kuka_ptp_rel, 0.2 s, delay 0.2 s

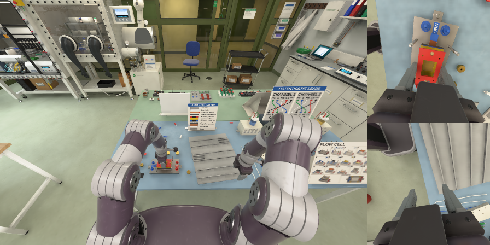R joints 25 12 38 111 0 19 -115, 335 -316 174, 1 0 -100, 100 0 1, 64. L joints -8 40 36 82 0 21 99, 456 130 75, 1 0 -100, 100 0 1, 55. Torso joints 838. Base. Camera 25 -2 868, 72 -1 -69, -1 -100 0

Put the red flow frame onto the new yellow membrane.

L: PTP_REL {A1 0.12, A2 0.89, A3 0.08, A4 -0.56, A5 0.01, A6 -0.40, A7 -0.13}
L: GRIP(52.4)
